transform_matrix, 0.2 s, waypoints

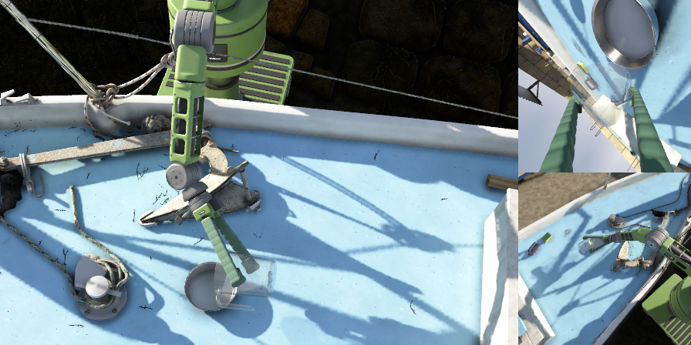R 958 316 137, 61 70 -38, -64 15 -75, 122. Camera 1634 431 1747, -53 -8 -85, -22 97 5
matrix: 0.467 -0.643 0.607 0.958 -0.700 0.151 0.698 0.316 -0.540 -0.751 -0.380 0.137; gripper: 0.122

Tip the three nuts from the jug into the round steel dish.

matrix: 0.418 -0.674 0.609 0.962 -0.685 0.207 0.698 0.311 -0.596 -0.710 -0.375 0.138; gripper: 0.100
